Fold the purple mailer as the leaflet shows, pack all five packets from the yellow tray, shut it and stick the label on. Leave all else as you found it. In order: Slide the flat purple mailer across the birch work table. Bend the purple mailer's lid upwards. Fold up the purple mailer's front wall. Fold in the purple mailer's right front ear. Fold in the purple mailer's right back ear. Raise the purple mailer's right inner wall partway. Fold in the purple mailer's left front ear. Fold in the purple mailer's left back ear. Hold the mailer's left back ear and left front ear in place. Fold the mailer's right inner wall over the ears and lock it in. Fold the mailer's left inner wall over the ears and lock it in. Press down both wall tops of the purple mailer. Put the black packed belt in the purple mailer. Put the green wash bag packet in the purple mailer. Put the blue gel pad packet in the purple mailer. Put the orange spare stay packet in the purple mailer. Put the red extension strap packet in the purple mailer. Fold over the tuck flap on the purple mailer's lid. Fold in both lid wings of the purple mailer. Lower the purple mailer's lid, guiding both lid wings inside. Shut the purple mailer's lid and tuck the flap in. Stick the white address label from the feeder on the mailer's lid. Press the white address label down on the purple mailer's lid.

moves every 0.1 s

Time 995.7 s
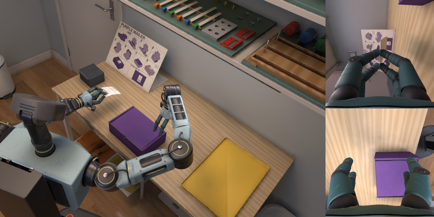C546 R525766479500600500430500428112t519434631i519566631m481566631r481434631e532717402 L440771531571514569490599490000t518506630i519495631m481494631r481506631e333784461

L558497431497499503500
L558497431497499503500
L558497431497499503500e563518477
L558497431497499503500e563512476
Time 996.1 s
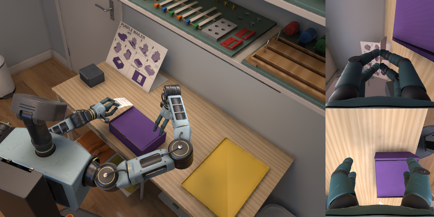C546 R525766479500600500430500428112t519434631i519566631m481566631r481434631e532717402 L459771510569519570487598487000t518506630i519495631m481494631r481506631e352792454

L558497432497499503500
L558497431497500503500
L559497431496500504500e562495479
L553497437e555487493
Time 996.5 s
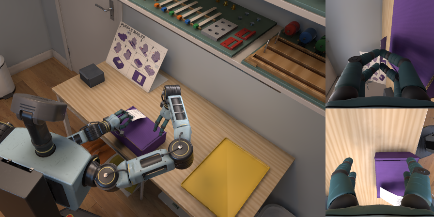C546 R525766479500600500430500428112t519434631i519566631m481566631r481434631e532717402 L479771490568524570483597483000t518506630i519495631m481494631r481506631e372794447

L536497455498500502500e538487502
L518497475e520491505
L506498490
hold
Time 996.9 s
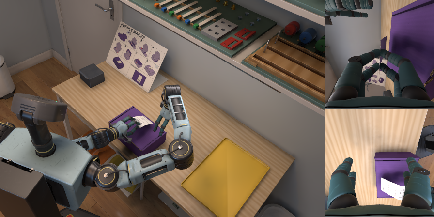C546 R525766479500600500430500428112t519434631i519566631m481566631r481434631e532717403 L486770482567526570482597482000t518506630i519495631m481494631r481506631e381791447

hold
hold
hold
hold
R497499500 L498500501
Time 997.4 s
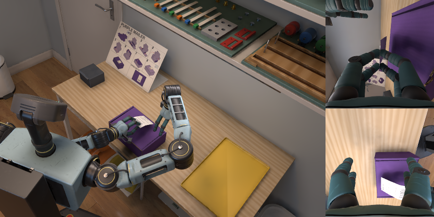C546 R525766479500600500430500428112t519434631i519566631m481566631r481434631e532717402 L486770482567526569482597482000t518506630i519495631m481494631r481506631e381791448

hold
R497499500
L498500500
R498499500
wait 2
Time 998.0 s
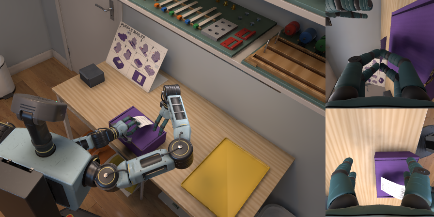C546 R525766479500600500430500428112t519434631i519566631m481566631r481434631e532717403 L486770482567526569482597482000t518506630i519495631m481494631r481506631e381791448

R497499501 L499501500
R490500511 L499507500500498501500
R481502522 L499514500499497502500
R474503532 L499518499497497503500
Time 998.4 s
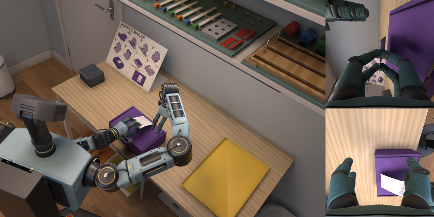C546 R522766483500600500430500428112t519434631i519566631m481566631r481434631e531716406 L486773482566527570481596481000t518506630i519495631m481494631r481506631e381791447

R470504536 L498520498495499505500e500498503
R469505537 L497519497492500508500e503494510
R469508536 L496517497489500512500e507492512
R471516532 L496514498486500514500e513488513
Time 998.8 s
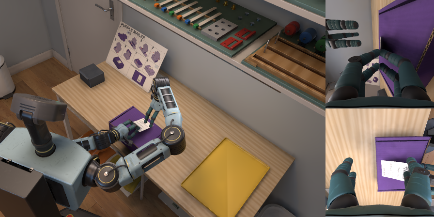C546 R513768493500600500430499428112t519434631i519566631m481566631r481434631e525715417 L486779482563536569475593474000t518506630i519495631m481494631r481505631e381790449

R474525528501499500500 L497512498484500516500e517486513
R478534522 L497510498483500517500e520484512
R482537516 L498508497484500517500e521483511
R488529509 L498504497488500512500e516486508
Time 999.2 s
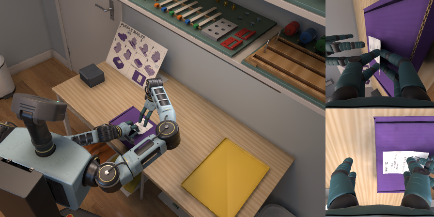C546 R505778501500600500431499428112t519434631i519566631m481566631r481434631e521718425 L485783481554560560459580457000t518506630i519495631m481494631r481506631e386786452

R493517504
hold
hold
hold
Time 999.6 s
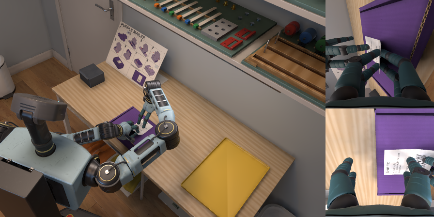C546 R504781501499600500431500428112t519434631i519566631m481566631r481434631e520720426 L485784481552564557456577454000t518506630i519495631m481494631r481506631e388784454

hold
L499498499
L498497497500501500500
L498497496
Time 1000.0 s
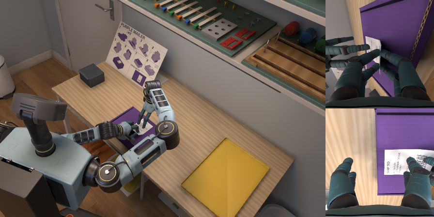C546 R504781502499600500431500428112t519434631i519566631m481566631r481434631e520720426 L485783481552564557456577454000t518506630i519495631m481494631r481506631e389784454

L497498495
L497500495
L496501496
L497501497
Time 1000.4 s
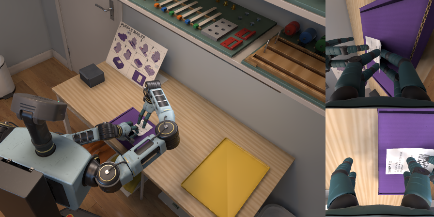C546 R505781501499600500431500428112t519434631i519566631m481566631r481434631e520720426 L484783479552564556455577454000t518506630i519495631m481494631r481506631e388784454

hold
hold
hold
hold
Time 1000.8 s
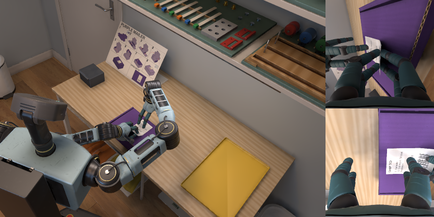C546 R505781502499600500431500428112t519434631i519566631m481566631r481434631e520720426 L484784479552564556455577454000t518506630i519495631m481494631r481506631e388784453

R499500498500501499500 L499498499t500496498i500507497m500508497r500492496
R499500496 L500497500t501500500i500501500m500501500r500500499
R499500495 L500496501t500502500i500498500m500498500r500502500
R499502495500501500500 L501496501500501500500t500504500i500496500m500496500r500504500
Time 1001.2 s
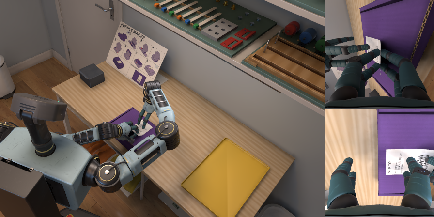C546 R505781501500600500430500428112t519434631i519566631m481566631r481434631e521720426 L484783480552564556455577454000t518507630i519494631m481493631r481507631e388784453

R499509496 L501496502t500510500i500489500m500489500r500510500
R499516497 L501496502t500511500r500512500
R499518498500501500500 Lt500511501m500493500r500511500
R499517499 Lt500507501r500508500
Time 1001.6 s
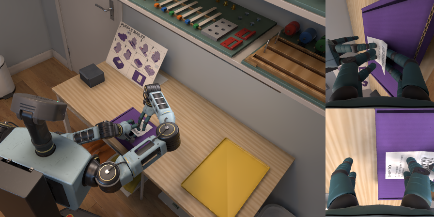C546 R505785500500600500430500429112t519434631i519566631m481566631r481434631e521722425 L485782480552564556455577454018t518518630i519484631m481484631r481517631e389783454

R499514499 L499498500t501505501
R499514499 Lt500498499i500505498m500505498r500495498
R499514499 Lt500492498i500511496m500511496r500486496
Ri500498501m500497501 Lt500487496i500517494m500516494r500481494
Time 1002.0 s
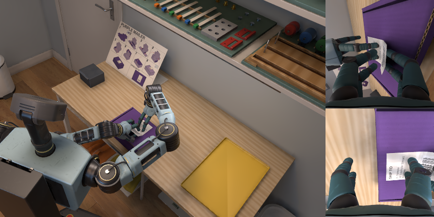C546 R505787500497600499429497429112t519434631i519568630m481569630r481434631e521723426 L485782480553564556455577454012t518517630i519489629m481489629r481515630e389783454

Lm500513495
Ri500496502m500495502 Lt500495498i500506498m500506498r500492497
Rm500494503 Lt500499500i500500501m500501500r500496499
Ri500494503m500493503 Lt500500501i500497502m500499501r500498500
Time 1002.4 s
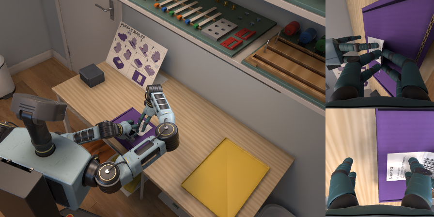C546 R505788500496600498430496429112t519434631i519569629m481570629r481434631e520723427 L485782480552564556455577454000t518512629i519496627m481495627r481510629e389783454

Ri500493503m500492503 Lt500502501i500496502m500498502r500500501
Rm500492504 Lt500502501i500495502m500497502r500502501
Ri500493503m500492504 Lt500501500i500498501m500498501r500500501
Ri500493504m500491504 Lt500499500i500501500m500500499r500499500
